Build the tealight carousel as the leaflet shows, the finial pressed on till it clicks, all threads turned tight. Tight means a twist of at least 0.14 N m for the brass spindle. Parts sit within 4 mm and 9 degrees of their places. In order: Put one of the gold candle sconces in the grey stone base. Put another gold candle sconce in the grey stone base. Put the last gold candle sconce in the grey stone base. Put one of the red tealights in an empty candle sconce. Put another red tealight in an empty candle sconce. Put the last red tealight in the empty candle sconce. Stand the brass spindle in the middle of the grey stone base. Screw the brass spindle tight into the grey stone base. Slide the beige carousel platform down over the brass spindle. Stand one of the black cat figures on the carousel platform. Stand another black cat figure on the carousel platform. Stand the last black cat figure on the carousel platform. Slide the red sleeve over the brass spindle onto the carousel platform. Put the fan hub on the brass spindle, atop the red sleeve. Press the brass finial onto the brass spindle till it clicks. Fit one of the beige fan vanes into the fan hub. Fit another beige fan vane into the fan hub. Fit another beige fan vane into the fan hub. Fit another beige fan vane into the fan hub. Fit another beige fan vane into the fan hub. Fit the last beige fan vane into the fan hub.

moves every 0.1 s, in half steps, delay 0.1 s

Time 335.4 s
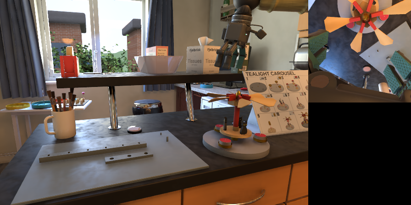C512 R566509426486599509433498425112e688465387

done
